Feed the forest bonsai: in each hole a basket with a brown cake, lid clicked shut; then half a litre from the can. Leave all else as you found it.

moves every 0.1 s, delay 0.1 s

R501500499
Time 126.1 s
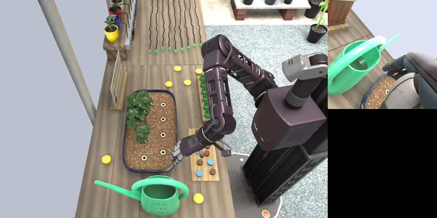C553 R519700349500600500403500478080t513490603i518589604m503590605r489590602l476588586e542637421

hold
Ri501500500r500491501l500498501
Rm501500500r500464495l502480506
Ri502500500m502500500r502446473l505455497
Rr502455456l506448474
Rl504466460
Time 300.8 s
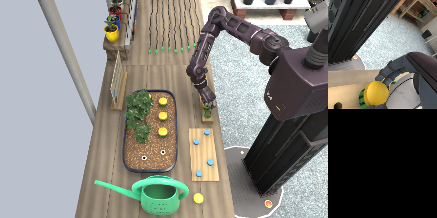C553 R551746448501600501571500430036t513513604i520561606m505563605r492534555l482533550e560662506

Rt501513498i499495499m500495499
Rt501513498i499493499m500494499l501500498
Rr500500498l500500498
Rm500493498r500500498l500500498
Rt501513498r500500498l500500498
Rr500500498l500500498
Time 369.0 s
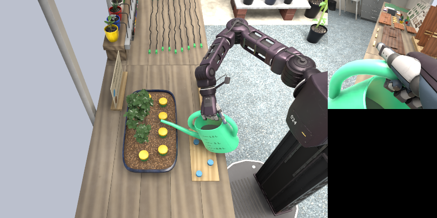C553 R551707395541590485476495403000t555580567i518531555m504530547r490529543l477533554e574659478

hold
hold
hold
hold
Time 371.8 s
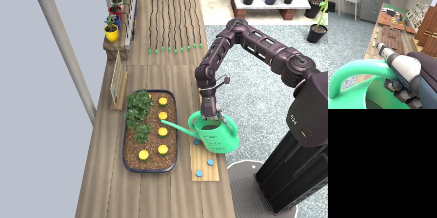C553 R551707395542589484475495403000t555580567i518531555m504530547r490529543l477533554e574660479

hold
hold
hold
hold
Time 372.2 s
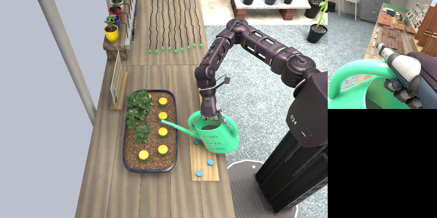C553 R551707395542589484475495403000t555580567i518531555m504530547r490529543l477533554e574660479

hold
hold
hold
hold
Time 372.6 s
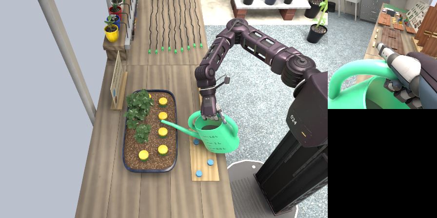C553 R551707395542589484475495403000t555580567i518531555m504530547r490529543l477533554e574660479

R501496499
hold
R501497499500500499500
R501497499
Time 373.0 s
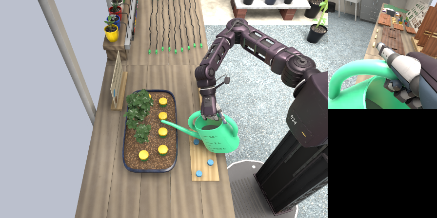C553 R551707395542589484475495403000t555580567i518531555m504530547r490529543l477533554e574659479

hold
hold
hold
hold
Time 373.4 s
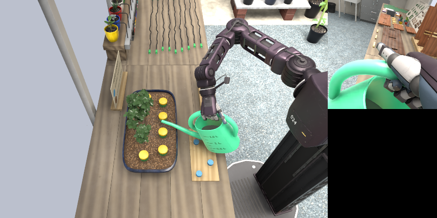C553 R551707395543589484475495403000t555580567i518531555m504530547r490529543l477533554e574660478

hold
hold
hold
hold
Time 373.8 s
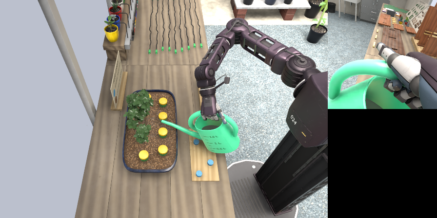C553 R551707395543589484475495403000t555580567i518531555m504530547r490529543l477533554e574660478

hold
hold
hold
hold
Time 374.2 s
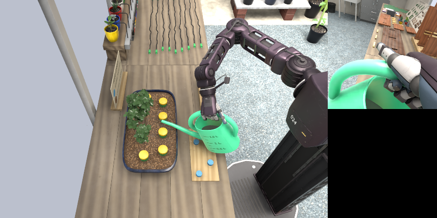C553 R551707395543589484475495403000t555580567i518531555m504530547r490529543l477533554e574660478

hold
hold
hold
hold
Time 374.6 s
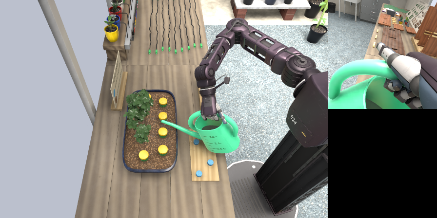C553 R551707395543589484475495403000t555580567i518531555m504530547r490529543l477533554e574660478

hold
hold
hold
hold
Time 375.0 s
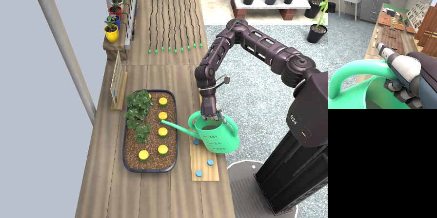C553 R551707395543589484475495403000t555580567i518531555m504530547r490529543l477533554e574660478

hold
R501497499500500499500
hold
hold
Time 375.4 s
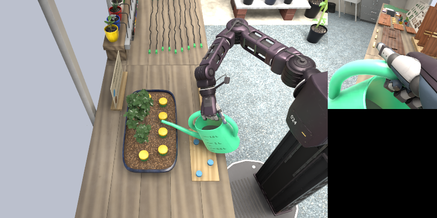C553 R551707395543589484475495403000t555580567i518531555m504530547r490529543l477533554e574660478

hold
hold
hold
hold
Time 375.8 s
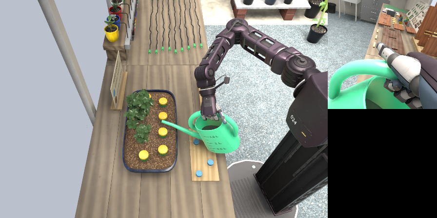C553 R551707395543589484475495403000t555580567i518531555m504530547r490529543l477533554e574660478

hold
hold
hold
hold
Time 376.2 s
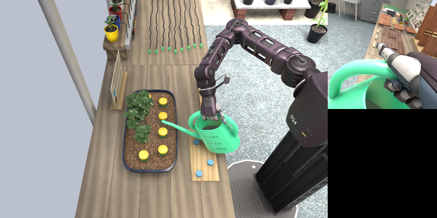C553 R551707395543589484475495403000t555580567i518531555m504530547r490529543l477533554e574660478

hold
hold
hold
hold
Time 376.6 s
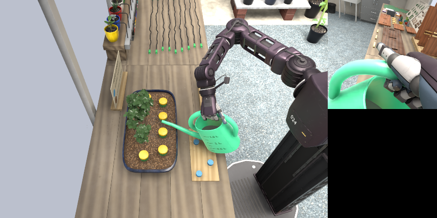C553 R551707395543589484475495403000t555580567i518531555m504530547r490529543l477533554e574660478

hold
hold
hold
hold
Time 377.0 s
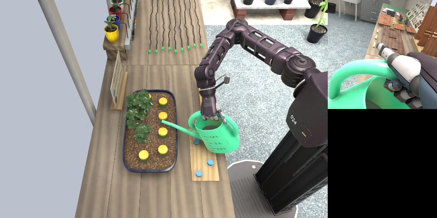C553 R551707395543589484475495403000t555580567i518531555m504530547r490529543l477533554e574660478

hold
hold
hold
hold
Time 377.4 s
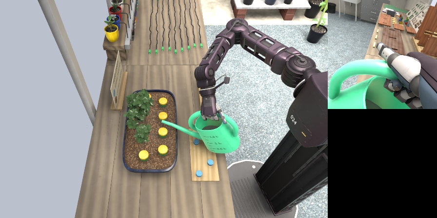C553 R551707395543589484475495403000t555580567i518531555m504530547r490529543l477533554e574660478

hold
hold
hold
hold
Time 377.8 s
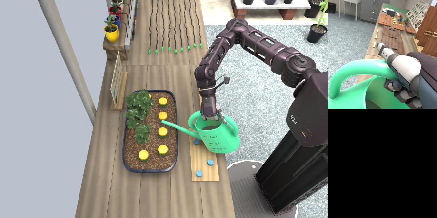C553 R551707395543589484475495403000t555580567i518531555m504530547r490529543l477533554e574660478

hold
R502497499499500499500
hold
R501497499
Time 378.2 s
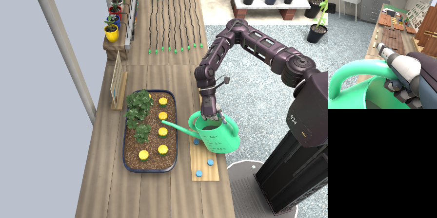C553 R551707395544588483475494403000t555580567i518531555m504530547r490529543l477533554e574660479

hold
hold
hold
hold
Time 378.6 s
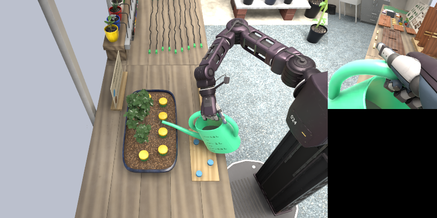C553 R551707395544588483475494403000t555580567i518531555m504530547r490529543l477533554e574660478

hold
hold
hold
hold
